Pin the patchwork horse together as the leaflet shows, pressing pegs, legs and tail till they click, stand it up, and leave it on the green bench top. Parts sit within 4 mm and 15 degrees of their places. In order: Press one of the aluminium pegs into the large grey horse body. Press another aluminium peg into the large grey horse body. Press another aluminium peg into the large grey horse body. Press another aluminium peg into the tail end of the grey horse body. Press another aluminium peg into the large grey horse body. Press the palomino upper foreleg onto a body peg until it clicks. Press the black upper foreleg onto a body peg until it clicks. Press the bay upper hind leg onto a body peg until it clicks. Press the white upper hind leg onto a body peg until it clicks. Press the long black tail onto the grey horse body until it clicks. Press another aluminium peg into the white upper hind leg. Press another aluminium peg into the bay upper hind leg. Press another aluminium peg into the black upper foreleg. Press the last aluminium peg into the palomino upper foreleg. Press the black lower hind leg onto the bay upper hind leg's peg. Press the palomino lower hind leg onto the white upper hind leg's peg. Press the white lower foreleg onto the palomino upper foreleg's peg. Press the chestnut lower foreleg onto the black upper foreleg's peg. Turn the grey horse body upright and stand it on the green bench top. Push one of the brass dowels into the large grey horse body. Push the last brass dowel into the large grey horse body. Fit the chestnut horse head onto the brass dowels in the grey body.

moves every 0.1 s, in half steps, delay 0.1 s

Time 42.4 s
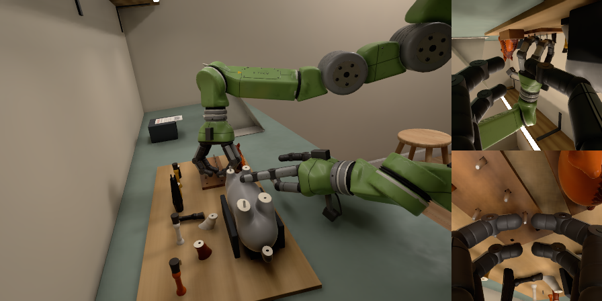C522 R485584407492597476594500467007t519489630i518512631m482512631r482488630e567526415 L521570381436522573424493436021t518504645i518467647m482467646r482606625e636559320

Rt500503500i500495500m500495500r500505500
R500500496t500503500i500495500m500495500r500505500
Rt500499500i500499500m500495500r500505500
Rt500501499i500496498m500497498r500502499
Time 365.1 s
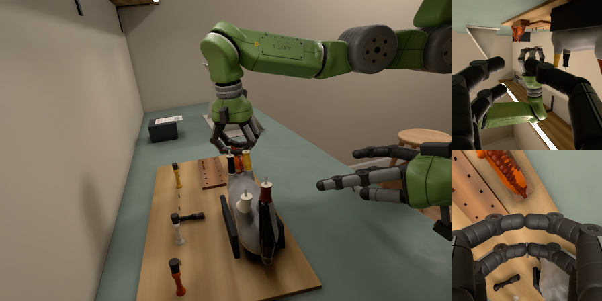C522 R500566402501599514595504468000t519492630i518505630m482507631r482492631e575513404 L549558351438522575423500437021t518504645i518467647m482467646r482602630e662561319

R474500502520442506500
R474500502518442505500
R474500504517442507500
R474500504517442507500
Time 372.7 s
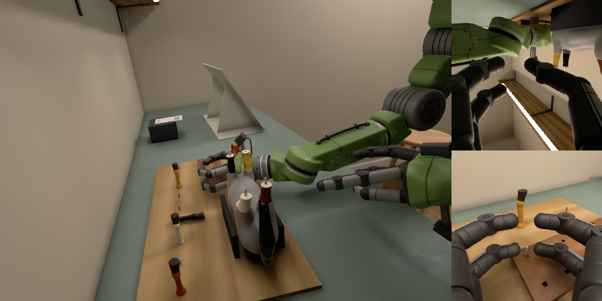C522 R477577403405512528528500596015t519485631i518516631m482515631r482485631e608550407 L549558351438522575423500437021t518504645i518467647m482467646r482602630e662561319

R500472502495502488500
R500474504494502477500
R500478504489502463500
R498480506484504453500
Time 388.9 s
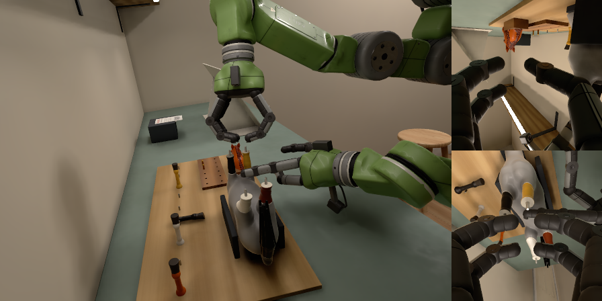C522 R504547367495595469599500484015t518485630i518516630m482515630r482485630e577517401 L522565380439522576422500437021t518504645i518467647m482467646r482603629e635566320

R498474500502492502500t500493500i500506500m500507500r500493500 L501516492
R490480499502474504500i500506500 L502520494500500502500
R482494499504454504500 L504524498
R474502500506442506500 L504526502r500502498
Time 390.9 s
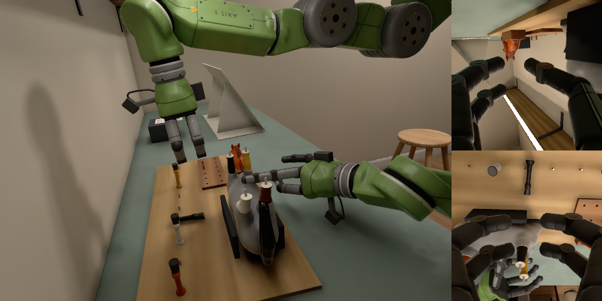C522 R478552368508600501474501596028t518478630i518522630m482522630r482478630e546498389 L522570380437522575422492438021t518504645i518467647m482467646r482606626e636566319

R496598500 Lr500502498
R500592500
R500574500 Lr500500499
R500554498
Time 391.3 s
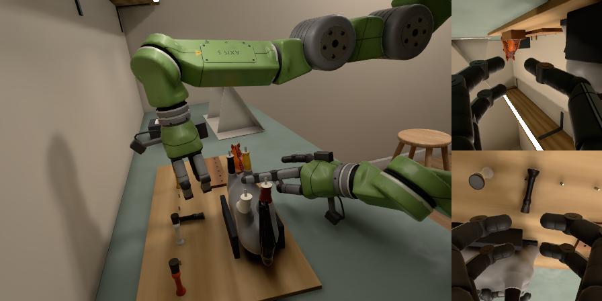C522 R477571368507600503466500594028t518478630i518522630m482522630r482478630e546508388 L522570380438522575422492438021t518504645i518467647m482467646r482607625e636566319

R500536498
R500522498 Lr500501499
R500512500
hold
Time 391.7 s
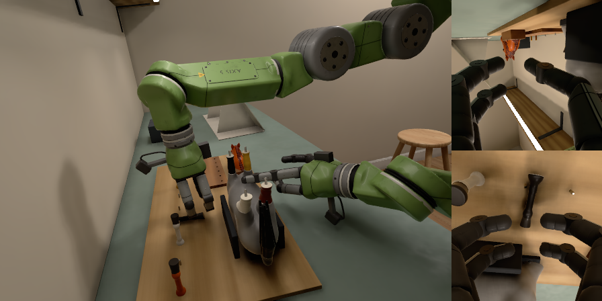C522 R477580367506600503467500594028t518478630i518522630m482522630r482478630e546512388 L522570380437522575422492437021t518504645i518467647m482467646r482606626e636566319

Lr500500499
hold
hold
R502508502 Lr500501499
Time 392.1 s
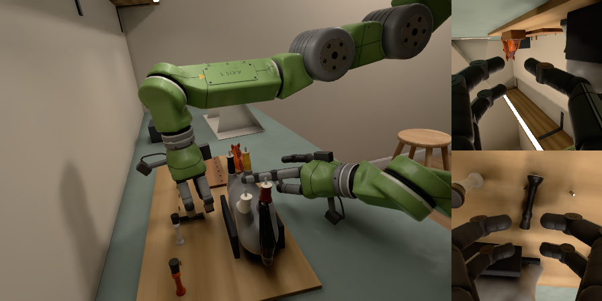C522 R477581368506600503467500594028t518478630i518522630m482522630r482478630e546512388 L522570380438522575422492438021t518504645i518467647m482467646r482606626e636566319

R502518504500502500500
R504524504
R502524502500502500500 Lr500500499
R502520500
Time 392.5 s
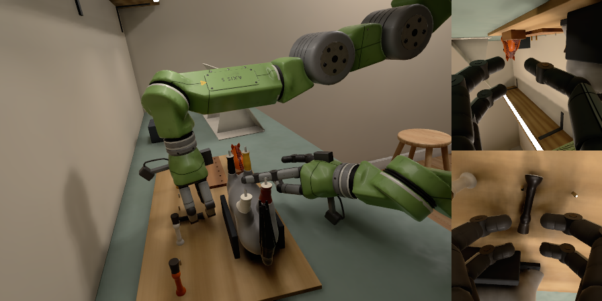C522 R477584368506600503468500595028t518478630i518522630m482522630r482478630e547514389 L522570380438522575422492438021t518504645i518467647m482467646r482607625e636566319

R502514500
R502510500 Lr500501499
R502508500
hold
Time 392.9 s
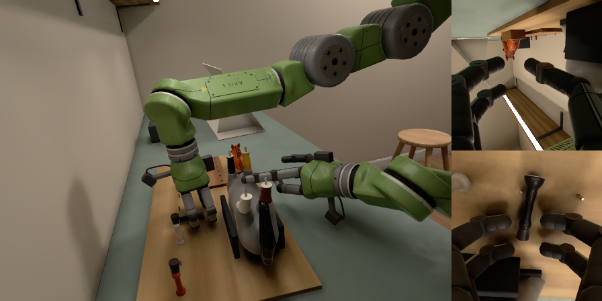C522 R478587368506600503468500595028t518478630i518522630m482522630r482478630e547515389 L522570380437522575422492437021t518504645i518467647m482467646r482606626e636566319

Lr500500499
hold
hold
R498502500t500506500i500495500m500496500r500505500 Lr500501499
R498504498
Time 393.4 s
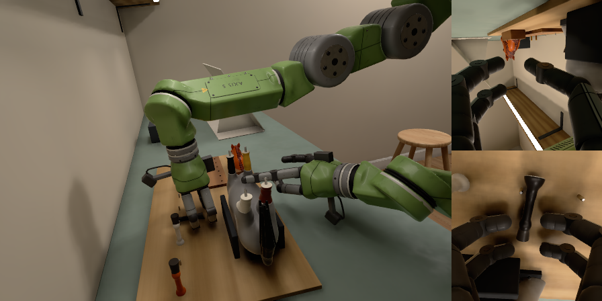C522 R477588368506600503468500595028t518478630i518522630m482522630r482478630e547515389 L522570380437522575422492437021t518504645i518467647m482467646r482606626e636566319

Rm500496500
Rt500503500i500495500m500496500r500505500 Lr500500499
R500500500i500495500m500496500r500505500
Rt500502500i500495500m500496500r500505500
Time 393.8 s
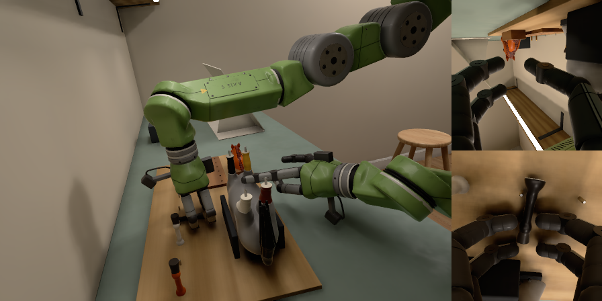C522 R477588368506600503468500595016t518484630i518516630m482517630r482484630e546515388 L522570380438522575422492438021t518504645i518467647m482467646r482606625e636566319

Rt500503500i500495500m500496500r500505500 Lr500501499
Rt500503500i500495500m500496500r500505500
Rt500504500i500495500m500496500r500505500
Rt500498500i500501500m500496501r500505500 Lr500500499
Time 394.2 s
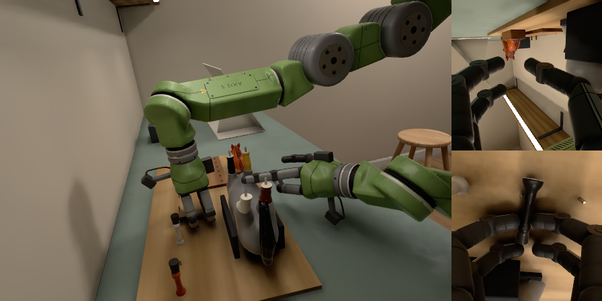C522 R477588368506600503468500595009t518486631i518511631m482513630r482490630e546515389 L522570380438522575422492438021t518504645i518467647m482467646r482606625e636566319

Ri500501499m500496500r500505500
Rm500495500r500504500
Rm500495500r500503500 Lr500501499
Rt500502500m500498500r500501500
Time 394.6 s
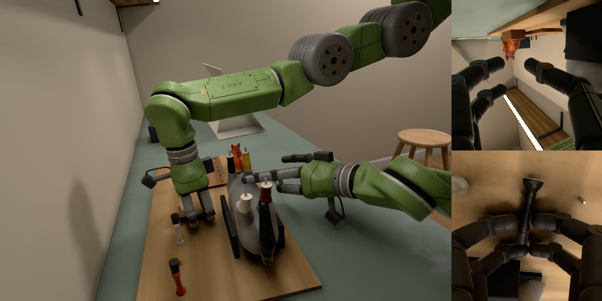C522 R477588368506600503468500595012t518484631i518512630m482508631r482494631e546515389 L522570380437522575422492437021t518504645i518467647m482467646r482606626e636566319

R500494500t500505498i500495498m500496497r500505497
R500488500t500504500i500498500m500497499r500502499 Lr500500499
R500486500t500502500i500499500m500498499
R500484498t500504499i500495498m500494497r500506497
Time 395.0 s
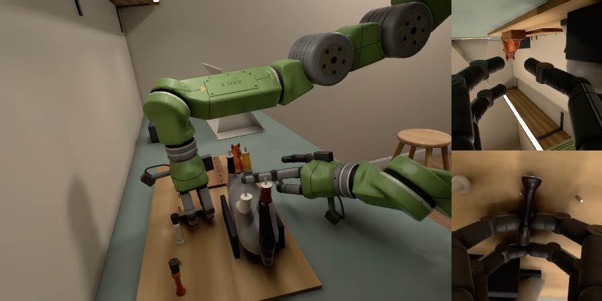C522 R477586368506600503468500595009t518487631i518512631m482507631r482494631e546514389 L522570380438522575422492438021t518504645i518467647m482467646r482606625e636566319

R500482498t500507496i500490494m500489493r500511493 Lr500501499
R500478500t500508494i500487492m500487491r500513491
R500474500t500508495m500488492r500512492
R500472500i500488494m500487492r500513492 Lr500500499
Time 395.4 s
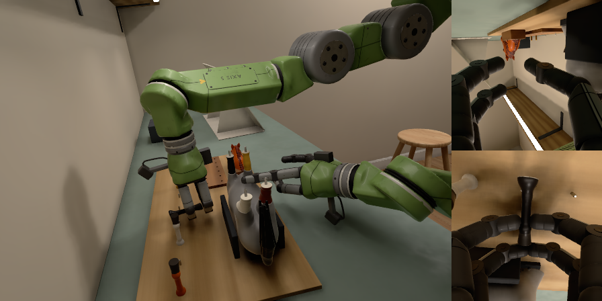C522 R477582368506600503468500595006t518488630i518510629m482507630r482495630e546513389 L522570380438522575422492438021t518504645i518467647m482467646r482606625e636566319

R500482500
hold
R500498498t501508496 Lr500501499
hold
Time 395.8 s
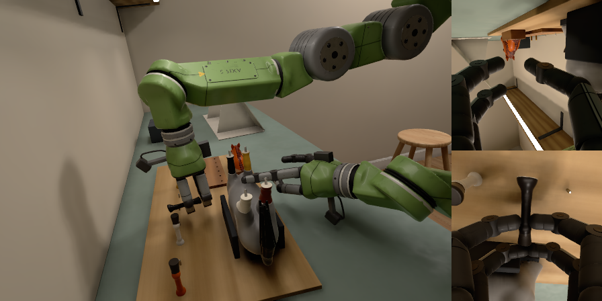C522 R477579368506600503468500595006t518488630i518510630m482507630r482495630e546512389 L522570380437522575422492438021t518504645i518467647m482467646r482606626e636566319

R500498500
R501486508500504498500 Lr500500499
R501470518500506500500
R501466540500510500500
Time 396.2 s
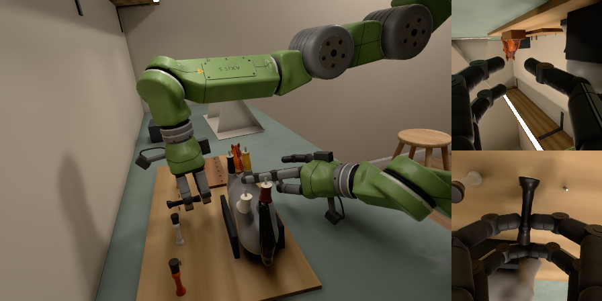C522 R477577369507600502470500595006t519488631i518510630m482507630r482495630e546511389 L522570380438522575422492438021t518504645i518467647m482467646r482606625e636566319

R505472563500512500500 Lr500501499
R510474581500514500500 Lr500502498
R515476589500516498500
R527480584500516498500 Lr500500499
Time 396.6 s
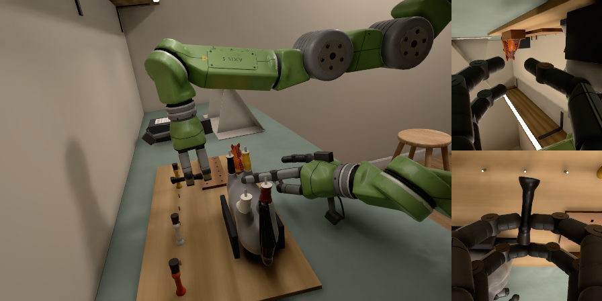C522 R478570383506600501479500598006t519488631i518510630m482507630r482495630e549513396 L522570380438522575422492438021t518504645i518467647m482467646r482607625e636566319

R544486572500516498500
R564490557502518500500
R581492547502518500500e578512524 Lr500501499e500498498
R591496537502518498500e589502521 Le502498500
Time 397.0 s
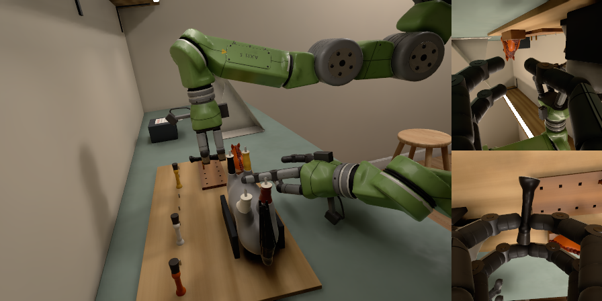C522 R489567398505600500492500600006t519488631i518510630m482507630r482495630e558518404 L522570380437522575422492437021t518504645i518467647m482467646r482606626e636566319

R596498534500518498500t499509495i501489495e591504519 Le502500500
R594508532500516498500e591516515 Lr500500499
R590518531502516498500e587526513
R584532527502514500500e581550510 Le502500498
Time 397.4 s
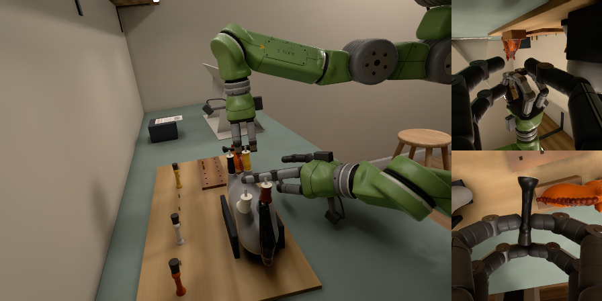C522 R509567406504600499504500600006t518489631i518510630m482507630r482495630e579521409 L522570380438522575422492438021t518504645i518467647m482467646r482607625e636566319

R580548522502512500500e578562508 Lr500501499e500500498
R575564520500512500500
R567570517500510500500
R547564512502508500500 Lr500500499
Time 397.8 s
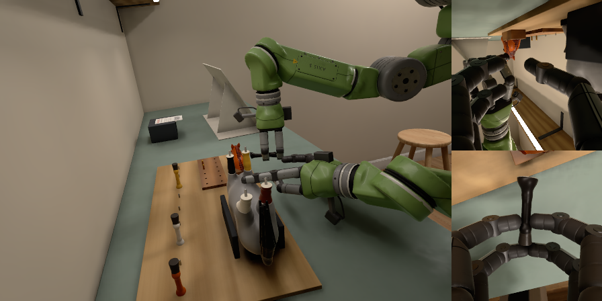C522 R526578411502600499514500599006t518489631i518510630m482507630r482495630e596532410 L522570380438522575422492438021t518504645i518467647m482467646r482607625e636566319

R524552504502504500500 Lr500499500
R508538499
R500526498 Lr500501499
R498516498 L504526498
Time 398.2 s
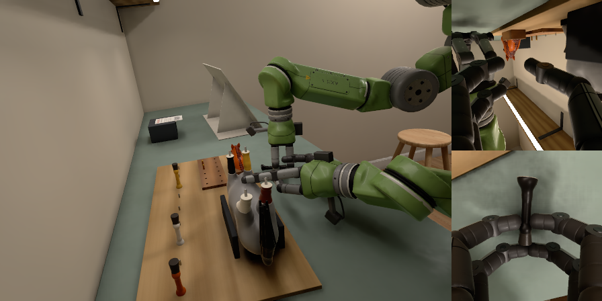C522 R531588412502600500516500599006t518489631i518510630m482507630r482495630e605540411 L522570380438522575422492438021t518504645i518467647m482467646r482606626e636566319

R500508500
R500504500 Lr500500499
Lr500499500
hold
Lr500501499
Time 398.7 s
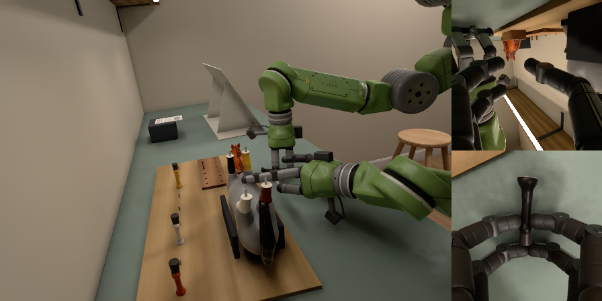C522 R531590412502600500516500599006t518489631i518510630m482507630r482495630e605541411 L522570380438522575422492438021t518504645i518467647m482467646r482607625e636566319

Rt500506496i500491496m500490495r500510494
Rt500502498i500497498m500496498r500504498
Rt500499500i500501500m500501500r500499500 Lr500500499
Rt500499500 Lr500499500
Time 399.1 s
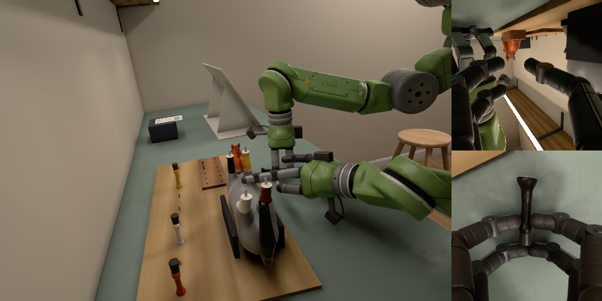C522 R531590412502600500516500599007t518488631i518511630m482507631r482495631e605541411 L522570380438522575422492438021t518504645i518467647m482467646r482607625e636566319

Rt500498500i500502500m500502500r500498500
Rt500498500i500502500m500502500r500498500 Lr500501499
Rt500495500i500505500m500507500r500493500
Rt500491500i500510500m500512500r500486500 Lr500501499
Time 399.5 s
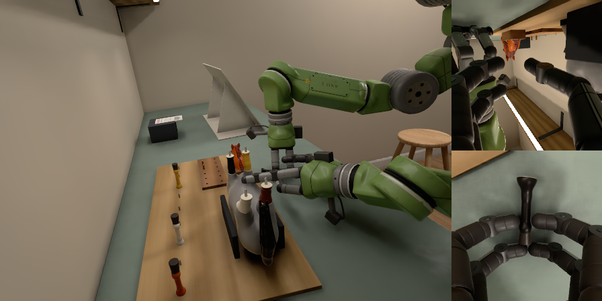C522 R531590412502600500516500599012t518485631i518513631m482509631r482493631e605541411 L522570380438522575422492438021t518504645i518467647m482467646r482606625e636566319

Rt501494500i500507500
Lr500499500
hold
hold
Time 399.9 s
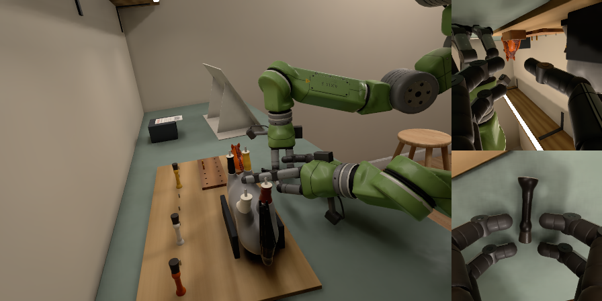C522 R531590412502600500516500599026t519479631i518521631m482520631r482480631e605541411 L522570380438522575422492438021t518504645i518467647m482467646r482607625e636566319

Lr500501499
hold
hold
Lr500500499
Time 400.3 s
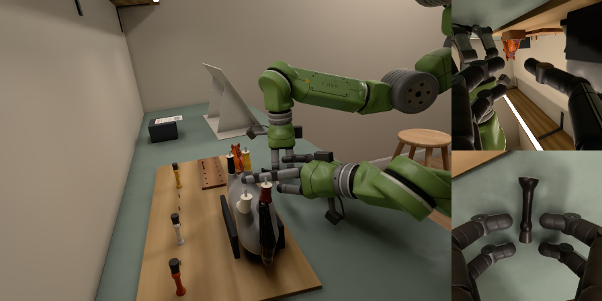C522 R530590412502600500516500599026t519479631i518521631m482521631r482479631e605541411 L522570380438522575422492438021t518504645i518467647m482467646r482607625e636566319

Lr500499500
hold
Lr500501499
R500490500
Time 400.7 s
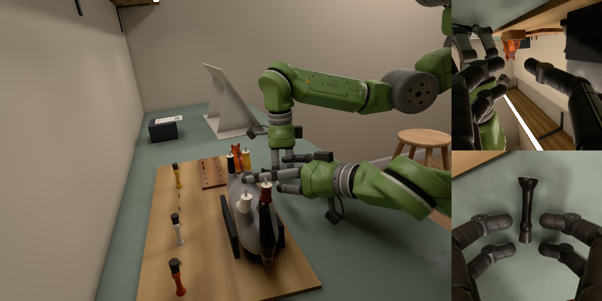C522 R531590412502600500516500599026t519479631i518521631m482521631r482479631e605541411 L522570380438522575422492438021t518504645i518467647m482467646r482606626e636566319

R500478500
R498464498500504500500 Lr500500499
R498458498498512500500 Lr500499500
R496470500498532498500
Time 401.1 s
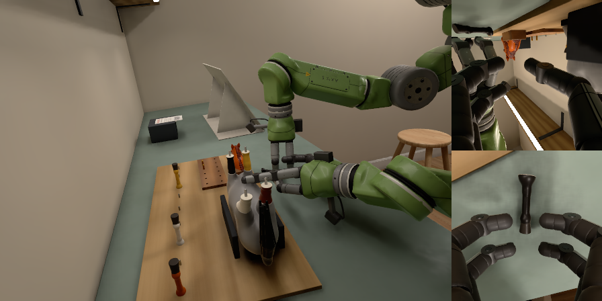C522 R530584412502600500518500598026t519479631i518521631m482521631r482479631e604538411 L522570380438522575422492438021t518504645i518467647m482467646r482607625e636566319

R496484500498552496500 Lr500501499
R494494500498562496500
R494496502498564498500
R496498502498566498500e492502501 Lr500499500
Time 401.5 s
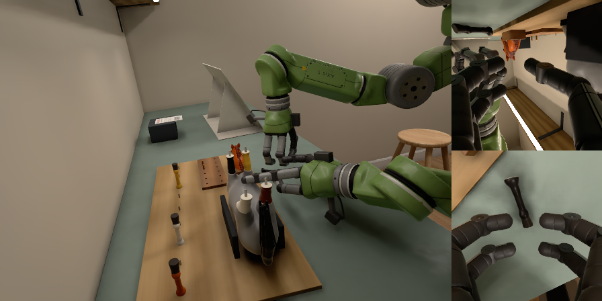C522 R530580412503600497554501584026t519479631i518521631m482521631r482479631e602537411 L522570380438522575422492438021t518504645i518467647m482467646r482607625e636566319

R496498500496566496500
R496498498496566496500e496494502 Lr500499500e502502498
R494498500496566498500 Lr500501499
R496498502494566500500e502504504
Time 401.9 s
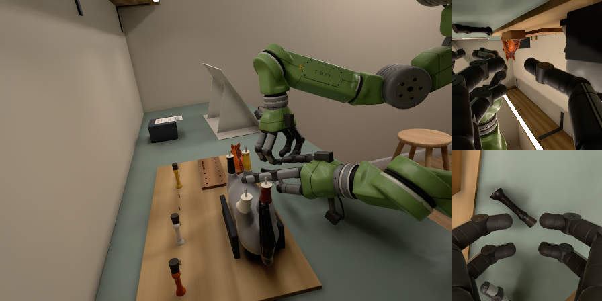C522 R529580412503600493588500548026t519479631i518521631m482521631r482479631e601537412 L522570380437522575422492438021t518504645i518467647m482467646r482606626e636566319

R496498502492566499500
R496500500490566499500e508512503 Lr500500499
R496502500490564501500 Lr500499500
R498502500490564501500
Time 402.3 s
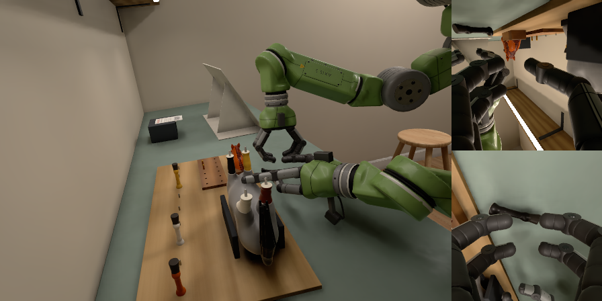C522 R528580413498599486600502501026t519479631i518521631m482521631r482479631e602539412 L522570380438522575422492438021t518504645i518467647m482467646r482607625e636566319

R496500500490566501500 Lr500501499
R496500502490566503500
R496502500488564503500 Lr500501499
R498502500490564505500
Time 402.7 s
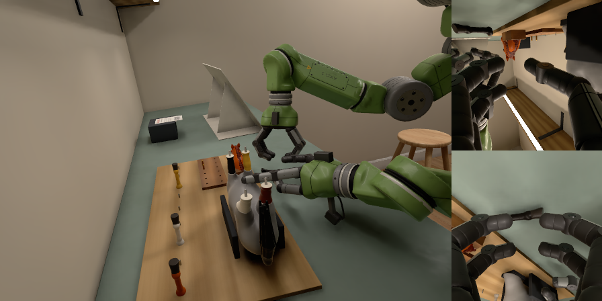C522 R527580413488598482589502454026t519479631i518521631m482521631r482479631e605546413 L522570380438522575422492438021t518504645i518467647m482467646r482607625e636566319

R498502500491566509500 Lr500499500
R498502498491564513500
R498502496493564515500
R498504498493564517500 Lr500501499
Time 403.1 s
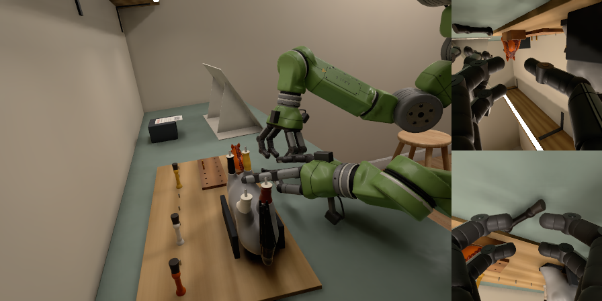C522 R527580413472595484557503418026t519479631i518521631m482521631r482479631e611553412 L522570380438522575422492438021t518504645i518467647m482467646r482606625e636566319

R498504498493564517500
R496504498495564518500
R496504498495564518500 Lr500500499
R498504496495554516500 Lr500499500
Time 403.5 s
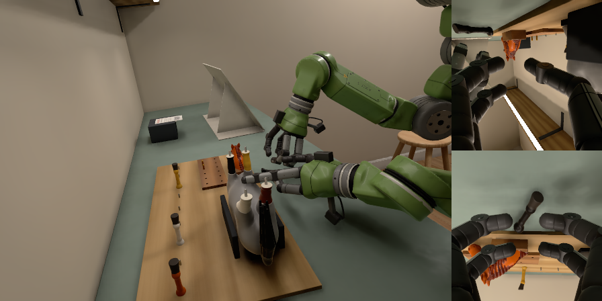C522 R526580413454589500507504400026t519479631i518521631m482521631r482479631e623560410 L522570380438522575422492438021t518504645i518467647m482467646r482607625e636566319

R498502496495544512500
R496502498495532508500 Lr500501499
R496502500498522506500
R498502500500514504500 Lr500501499
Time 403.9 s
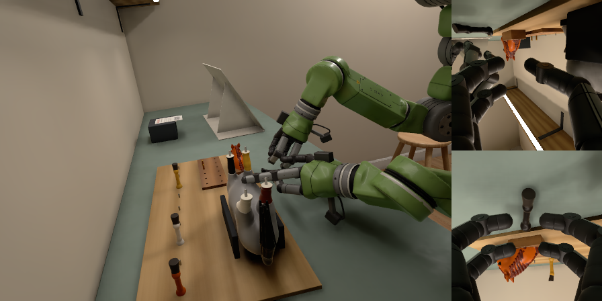C522 R525581413449586510483501402026t519479631i518521631m482521631r482479631e626561410 L522570380438522575422492438021t518504645i518467647m482467646r482606625e636566319

R498502498500508502500
Lr500499501
hold
hold
hold
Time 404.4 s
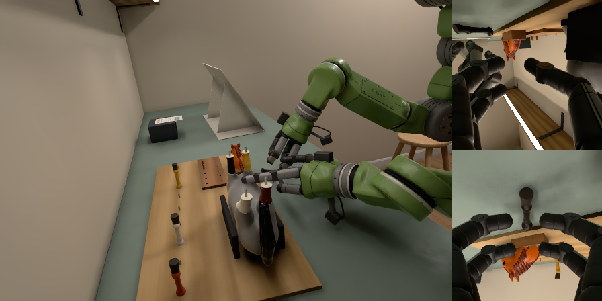C522 R525581413448585512478500403026t519479631i518521631m482521631r482479631e626561411 L522570380438522575422492438021t518504645i518467647m482467646r482607625e636566319

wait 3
R494508500500502500500
R488516501
R484522501
R482522503
R486520503500502500500
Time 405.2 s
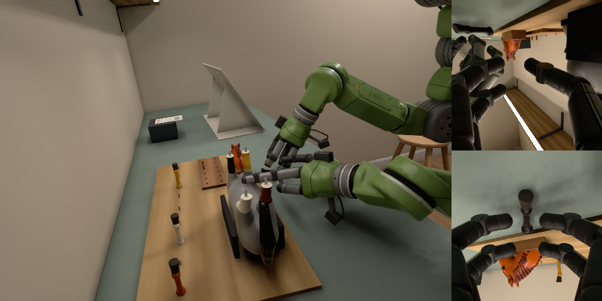C522 R523584414449585512477500403026t519479631i518521631m482521631r482479631e625561411 L522570380438522575422492438021t518504645i518467647m482467646r482607625e636566319

R490516501
R494510500
R496506500
hold
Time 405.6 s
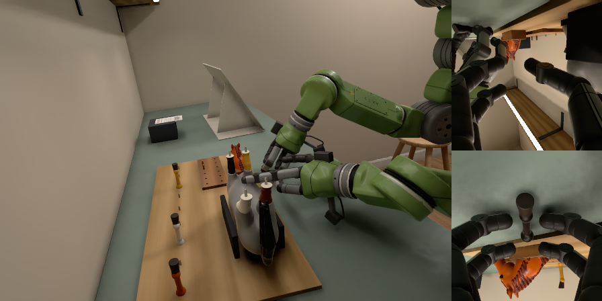C522 R521587414449585513476500403026t519479631i518521631m482521631r482479631e624562410 L522570380438522575422492438021t518504645i518467647m482467646r482607625e636566319

hold
hold
R498502498t500507500i500495500m500495500r500506500
R498506498
Ri500495500m500495500
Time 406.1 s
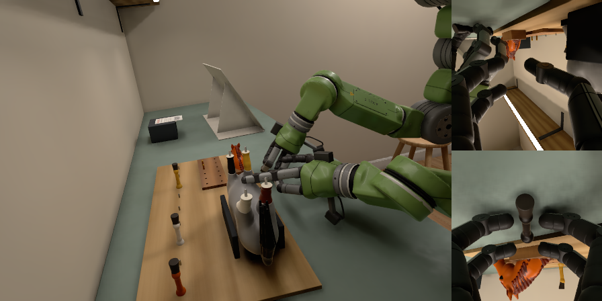C522 R521587414449585513476500403021t519482631i518519631m482519631r482481631e624562410 L522570380438522575422492438021t518504645i518467647m482467646r482607625e636566319

R500504498t500503500i500495500m500495500r500506500
Ri500495500m500495500r500506500
Rt500502500i500495500m500495500
Rt500503500i500495500m500495499r500506499
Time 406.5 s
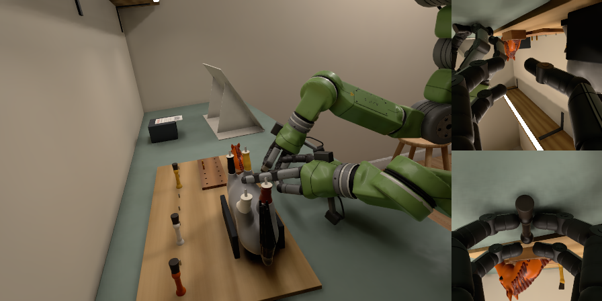C522 R521588414449585513476500403010t519486630i518513630m482512631r482489631e624562410 L522570380438522575422492438021t518504645i518467647m482467646r482607625e636566319

Rt500503500i500495500m500495499r500506499
Rt500498500i500501500m500495500
Ri500501500m500495500r500504500
Rt499500500i500499499m500498500r500500501
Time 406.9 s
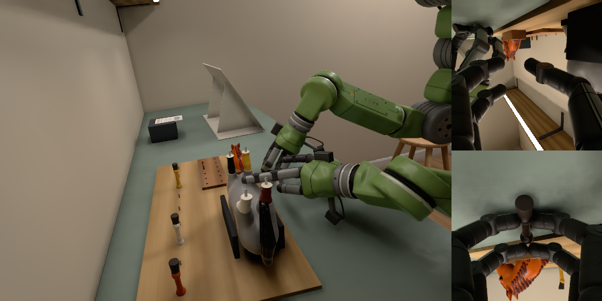C522 R521588414449585513476500403009t519486630i518512630m482508631r482494631e624562410 L522570380438522575422492438021t518504645i518467647m482467646r482607625e636566319

Rt500506497i500492496m500494495r500507495
R498498500t500511495i500485492m500487490r500514490
R498492500t500514492i500480487m500482486r500519485
R502488498t500511494i500483490m500485490r500516489
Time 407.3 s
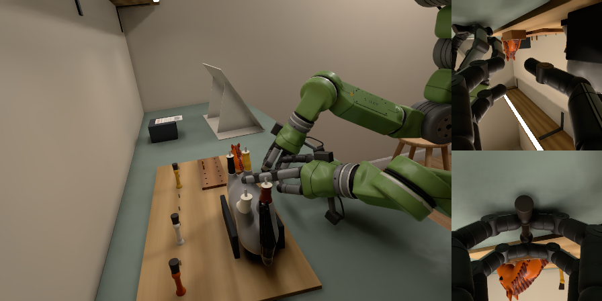C522 R521587414449585513476500403005t519488630i518510630m482506629r482495629e624562410 L522570380438522575422492438021t518504645i518467647m482467646r482607625e636566319

R506486496t500507497i500488494m500490495r500510494
R508484497t500505498i500491496m500493497r500508496
R508482497
R512478495t500506497i500490495
